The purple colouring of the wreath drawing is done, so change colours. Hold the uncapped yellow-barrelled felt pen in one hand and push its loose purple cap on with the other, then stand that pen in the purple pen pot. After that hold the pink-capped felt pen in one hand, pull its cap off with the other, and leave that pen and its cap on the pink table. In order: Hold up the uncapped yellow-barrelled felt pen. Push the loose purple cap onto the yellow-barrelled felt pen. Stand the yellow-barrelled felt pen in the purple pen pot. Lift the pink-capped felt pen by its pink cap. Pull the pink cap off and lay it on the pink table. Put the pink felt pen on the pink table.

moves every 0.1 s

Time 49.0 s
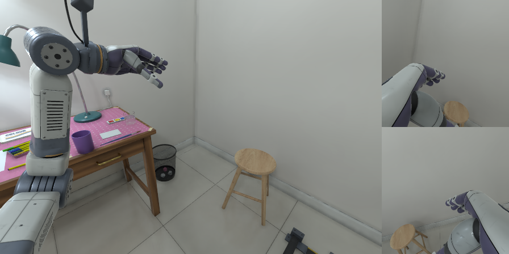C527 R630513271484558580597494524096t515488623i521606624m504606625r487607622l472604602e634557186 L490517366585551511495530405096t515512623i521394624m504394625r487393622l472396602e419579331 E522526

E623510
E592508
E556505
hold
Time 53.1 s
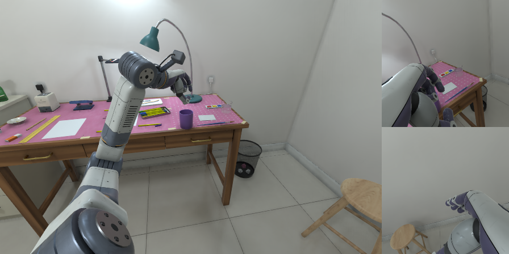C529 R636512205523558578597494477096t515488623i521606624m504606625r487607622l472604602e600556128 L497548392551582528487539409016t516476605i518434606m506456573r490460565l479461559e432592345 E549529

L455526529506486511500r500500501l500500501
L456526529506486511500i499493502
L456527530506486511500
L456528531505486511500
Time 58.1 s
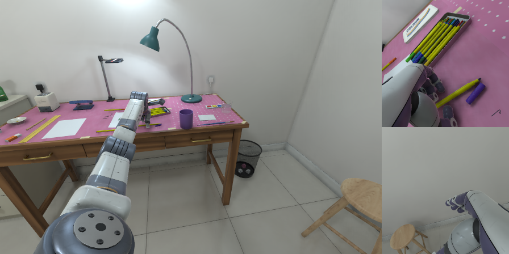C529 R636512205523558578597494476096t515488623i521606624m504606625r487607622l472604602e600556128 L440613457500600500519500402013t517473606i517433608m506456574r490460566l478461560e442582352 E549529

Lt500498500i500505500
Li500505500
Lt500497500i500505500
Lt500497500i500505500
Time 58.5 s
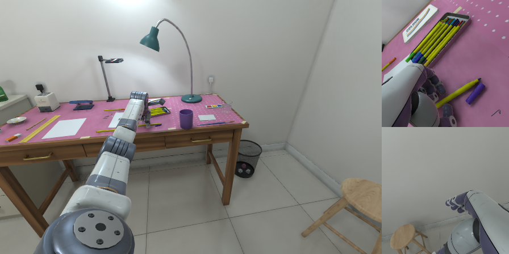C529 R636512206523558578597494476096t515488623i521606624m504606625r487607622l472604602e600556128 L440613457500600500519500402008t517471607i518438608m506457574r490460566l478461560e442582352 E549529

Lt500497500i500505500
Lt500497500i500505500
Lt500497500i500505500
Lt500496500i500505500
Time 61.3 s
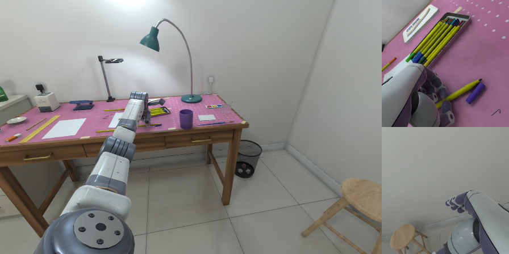C529 R636512205523558578597494476096t515488623i521606624m504606625r487607622l472604602e600556128 L440612457500600499519499402000t518465606i520447608m506456571r490460563l479460557e442581352 E549529

L502468491504500501500e489506495
L504470481507500502500t501495498i501505497m500500499e482523487
L505473476509501502500t501494498i501506497r500499499l500500499e482531484
L506475471511501502500i501507496m500500499e489538481
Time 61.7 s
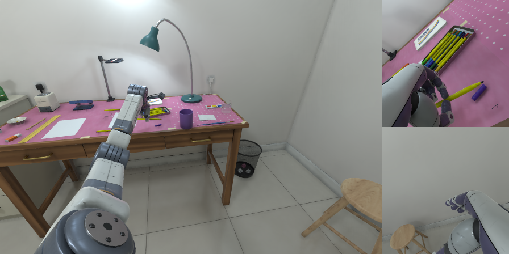C529 R636512205523558578597494476096t515488623i521606624m504606625r487607622l472604602e600556129 L441600451498600508519508402000t518465606i520447608m506456571r490460563l479460557e436587349 E549529

L507477462514500502500t501493497m500500499e494546477
L509479454516500503500t501492496i500508495r500500499e495550472
L513480450517501503500t501491496i500509494m500500499
L521482450516503502500
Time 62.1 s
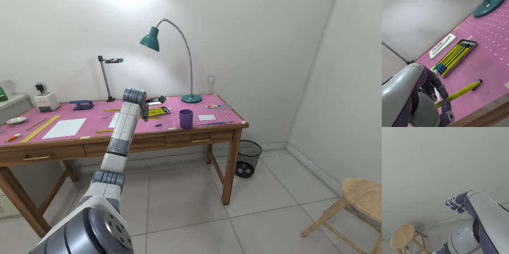C529 R636512206523558578597494476096t515488623i521606624m504606625r487607622l472604602e600556129 L444591436495596529517529406000t518465606i519447609m506456570r490459562l478460556e434606338 E549529

L531484451514506501500t501490495i502510493m500500499r500500499l501500499
L539487455511508500500
L544490458509510499500t501489494i501512492m500500499
L546492462508511499500
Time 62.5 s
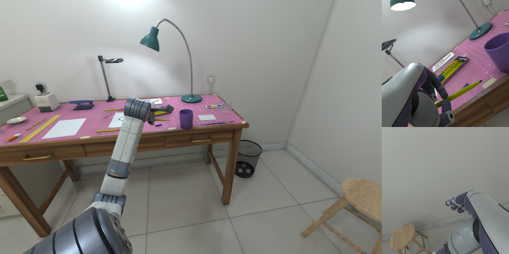C529 R636512205523558578597494476096t515488623i521606624m504606625r487607622l472604602e600556129 L458585418498589545509545411000t518464606i519447608m506456569r490459561l479460555e436618329 E549529

L549493463507512498500e507515487
L550494464506513498500t501487493i502513491m500500499r500499499l500499499e507512490
L551494465506513498500
L551495467506513498500t501486493i502514490r500499498
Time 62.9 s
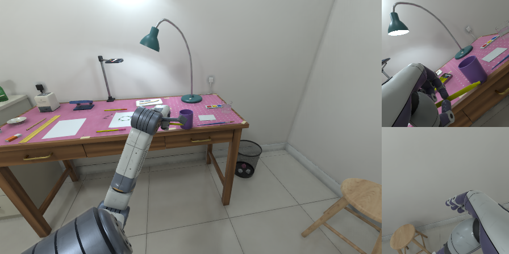C529 R636512206523558578597494476096t515488623i521606624m504606625r487607622l472604602e600556128 L477583404508584553495554416000t518464606i519447609m506456568r490459560l479460554e439623325 E549529

L551495468505513498500
L550495468505513498500t502485492i503515489m500499499l500500499
L551495468505513498500
L551496468506513498500t502484491i503516488
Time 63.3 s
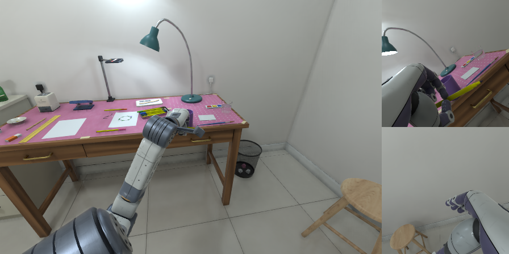C529 R636512206523558578597494476096t515488623i521606624m504606625r487607622l472604602e600556128 L498581392519580557483560422000t518464607i519447609m506456567r490458559l478459554e444626324 E549529

L550495469506513498500
L550495468505513498500t502483490i504517487m500500499r499500499e515502502
L550495468505513498500e517501504
L550495468505513498500t502482489i504518486m500500499l500499499
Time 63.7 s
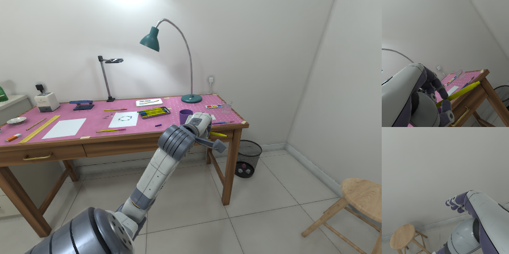C529 R636512206523558578597494476096t515488623i521606624m504606625r487607622l472604602e600556128 L518578379531575559472566431000t518464607i519447609m506455566r490458558l478459553e451628325 E549529

L550495469505513498500
L551495469506513498500t503481488i505519485m500500499r500499499
L550496468506513498500
L549495469505513498500t503480487i505520483m500500499
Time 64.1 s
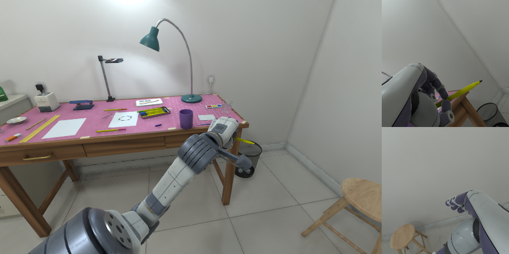C529 R636512205523558578597494476096t515488623i521606624m504606625r487607622l472604602e600556129 L538576367542569559462572442000t518464607i519447609m506455565r490457558l478459552e461629325 E549529

L544495472505512499500
L538496477504510499500t503479486i505521482m500500499r500500499l500500499
L528498482503507499500
L519499488502505499500t503478485i505522481
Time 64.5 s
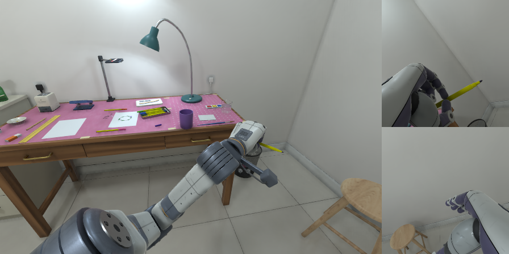C529 R636512206523558578597494476096t515488623i521606624m504606625r487607622l472604602e600556129 L554574357551565556456576452000t518464607i519447609m506455564r490457557l478458552e470629325 E549529

L509499494
hold
hold
hold
B500500502
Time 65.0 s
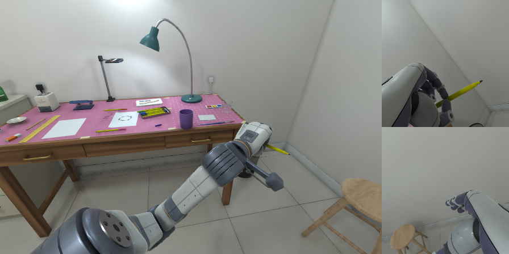C529 R636512206523558578597494476096t515488623i521606624m504606625r487607622l472604602e600556129 L556574355552565556455576453000t518464607i519447609m506455564r490458557l478459552e472629324 E549529

L500500500 B500500506
B500500511
B500500517
B500501523
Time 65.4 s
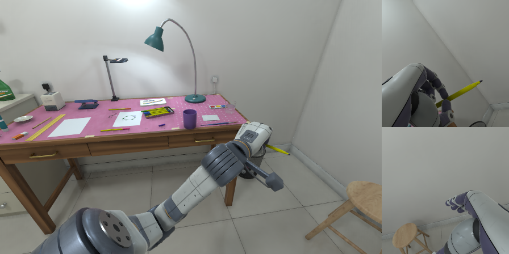C529 R636512206523558578597494476096t515488623i521606624m504606625r487607622l472604602e600556129 L556574355552565556455576453000t518464607i519447609m506455564r490458557l478459552e472629325 E549529

B500501528
B499500534
B499500539
B499501544
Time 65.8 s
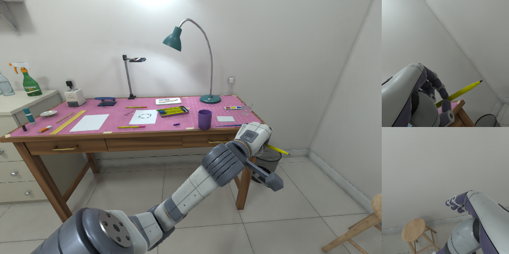C529 R636512206523558578597494477096t515488623i521606624m504606625r487607622l472604602e600556129 L556574355552565556455576454000t518464607i519447609m506455564r490458557l478459552e472629325 E549529

B500501549
B499500553
B499500558
B499501562
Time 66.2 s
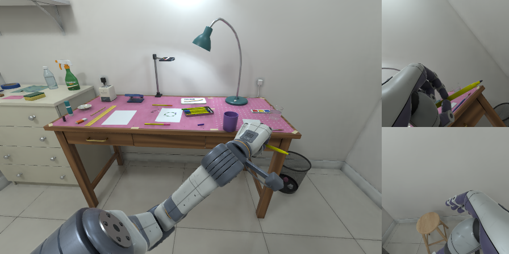C529 R636512206523558578597494477096t515488623i521606624m504606625r487607622l472604602e600556129 L556574355553565555455576454000t518464607i519447609m506455564r490458557l478459552e472629325 E549529

B499501567
B499501571
B499502575
B499502576
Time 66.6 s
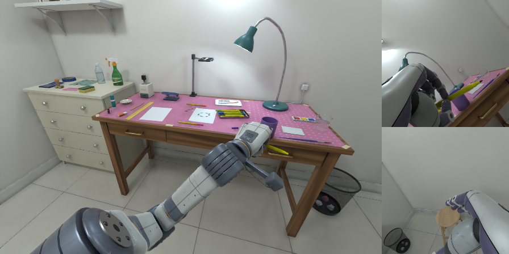C529 R636512206522558578597494477096t515488623i521606624m504606625r487607622l472604602e600556129 L556574355553565555455576454000t518464607i519447609m506455564r490458557l478459552e472629325 E549529

B499502580
B499501582
B499502585
B499502586
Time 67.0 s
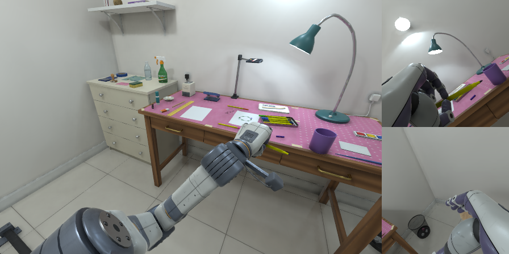C529 R636512206522558578597494477096t515488623i521606624m504606625r487607622l472604602e600556129 L556574355553565555455576454000t518464607i519447609m506455564r490458557l478459552e472629325 E549529

Li506522480m500499499r500499499l501500499 B499503589
B499503589
B500503592
B500502591
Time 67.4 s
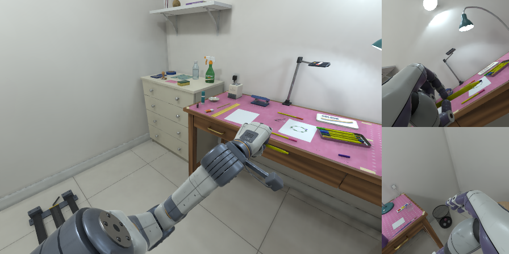C529 R636512206522558578597494477096t515488623i521606624m504606625r487607622l472604602e600556129 L556574355553565555455576453000t518464607i519447609m506455563r490457556l478459551e472629324 E549529

B500502592
B500502591
B500503591
B500503590
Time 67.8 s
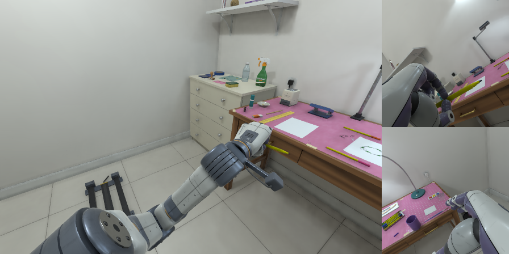C529 R636512206522558578597494477096t515488623i521606624m504606625r487607622l472604602e600556129 L556574355553565555455576453000t518464607i519447609m506454563r490457556l478459551e472629324 E549529

B500503589
B501502587
B501502585
B500502583
